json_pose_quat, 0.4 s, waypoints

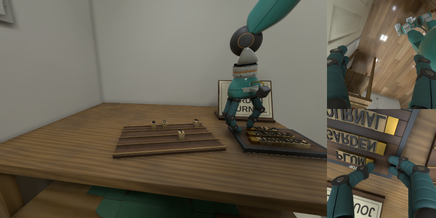R 269 -519 37, -8 -13 -99, 62 77 -15, 26, tips 0 -22 144, 12 21 147, -12 21 146. L 192 342 273, 1 0 -100, -50 -87 -1, 126, tips 0 75 145, 12 -74 147, -12 -74 147. Base. Head -46 16. Camera 167 -64 199, 67 -69 -27, -72 -70 0
{"right": {"position": [0.269, -0.519, 0.037], "rotation": [0.016, -0.330, -0.941, 0.075], "gripper": 0.026, "thumb": [0.000, -0.022, 0.144], "index": [0.012, 0.021, 0.147], "middle": [-0.012, 0.021, 0.146]}, "left": {"position": [0.192, 0.342, 0.273], "rotation": [0.002, -0.966, 0.260, -0.003], "gripper": 0.126, "thumb": [0.000, 0.075, 0.145], "index": [0.012, -0.074, 0.147], "middle": [-0.012, -0.074, 0.147]}, "base": [0.000, 0.000, 0.000], "head": [-0.799, 0.276]}

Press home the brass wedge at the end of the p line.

{"right": {"position": [0.269, -0.519, 0.026], "rotation": [0.012, -0.330, -0.942, 0.055], "gripper": 0.041, "thumb": [0.000, -0.034, 0.148], "index": [0.012, 0.030, 0.146], "middle": [-0.012, 0.031, 0.146]}, "left": {"position": [0.194, 0.339, 0.275], "rotation": [0.003, -0.966, 0.260, -0.003]}}
